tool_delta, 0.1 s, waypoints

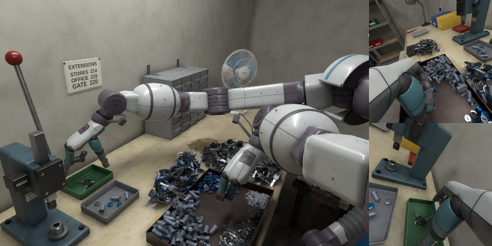R -333 477 734, -2 100 -1, -83 -2 -55, 85, tips 22 -14 152, 22 128 153, 9 54 93. L 130 467 596, -22 96 16, 50 -3 87, 0, tips 25 -45 133, 27 -72 135, 9 -56 79. Camera 1290, 1 38 93, 100 -3 0

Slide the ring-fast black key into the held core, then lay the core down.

R501500500500500500501t500500500i500502499m500500500 L500500501500500498500t501498499i500503499m500500501
